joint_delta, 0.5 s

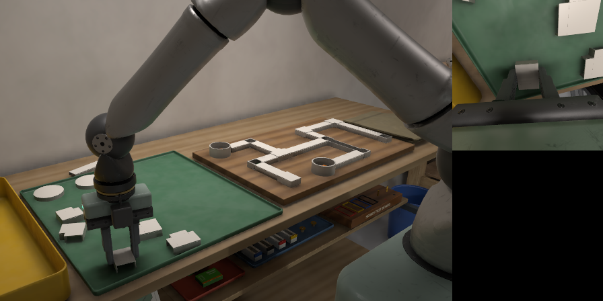R joints -41 44 3 94 -3 43 60, 447 387 26, 0 0 -100, -24 -97 0, 34. Torso joints 512. Camera -166 642 477, 72 -58 -37, -63 -78 1

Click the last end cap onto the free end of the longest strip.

R537394467590532515547491
